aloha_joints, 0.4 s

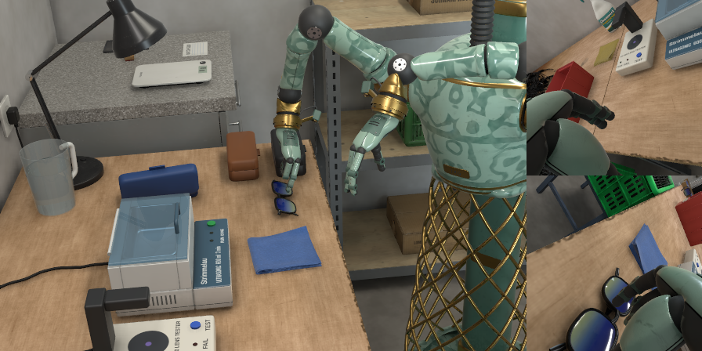R joints 140 23 -58 126 -96 58 -7, 267 -355 40, 14 -21 -97, 66 75 -7, 41, tips 13 3 104, 13 76 105, 5 36 63. L joints 135 5 68 87 100 69 -101, 430 -22 218, 0 0 -100, -100 0 0, 81, tips 13 10 103, 18 -89 104, 3 -89 105. Torso joints 570. Camera 1432 664 867, -65 -60 -47, -66 75 -6
[2.363, 0.084, 1.187, 1.517, 1.745, 1.212, -1.768, 1.00, 0.013, 0.010, 0.103, 0.018, -0.089, 0.104, 0.003, -0.089, 0.105, 2.452, 0.403, -1.006, 2.196, -1.683, 1.016, -0.126, 0.51, 0.013, 0.003, 0.104, 0.013, 0.076, 0.105, 0.005, 0.036, 0.063, 0.570]

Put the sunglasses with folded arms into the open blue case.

[2.363, 0.085, 1.187, 1.518, 1.745, 1.212, -1.767, 1.00, 0.013, 0.010, 0.103, 0.018, -0.089, 0.104, 0.003, -0.089, 0.105, 2.396, 0.471, -0.956, 2.152, -1.640, 0.992, -0.171, 0.50, 0.013, 0.003, 0.104, 0.013, 0.076, 0.105, 0.005, 0.036, 0.063, 0.570]
